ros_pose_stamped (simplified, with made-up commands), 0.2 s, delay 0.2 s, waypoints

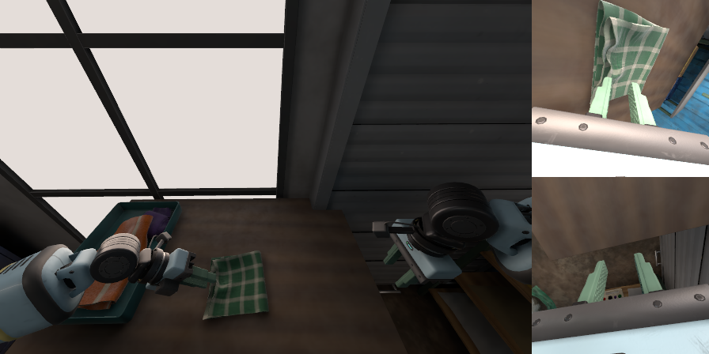R 377 -301 131, 0 1 -100, 100 1 0, 40. L 384 154 60, 8 -67 -74, 10 -73 67, 26. Base. Head 0 38. Camera 187 0 554, 79 0 -61, 0 -100 0
right_pose: {position: {x: 0.3766, y: -0.3007, z: 0.1308}, orientation: {x: -0.704, y: -0.710, z: -0.005, w: 0.004}}
right_gripper: {position: 0.0399}
left_pose: {position: {x: 0.3838, y: 0.1535, z: 0.0602}, orientation: {x: 0.930, y: 0.060, z: 0.021, w: 0.361}}
left_gripper: {position: 0.0256}
base: {forward: 0.0000, left: 0.0000, turn_left: 0.000}
head: {pan: 0.002, tilt: 0.662}

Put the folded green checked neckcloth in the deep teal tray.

right_pose: {position: {x: 0.3766, y: -0.3008, z: 0.1313}, orientation: {x: -0.704, y: -0.710, z: -0.003, w: 0.003}}
left_pose: {position: {x: 0.3844, y: 0.1573, z: 0.0649}, orientation: {x: 0.934, y: 0.061, z: 0.020, w: 0.351}}
base: {forward: 0.0001, left: -0.0006, turn_left: 0.000}
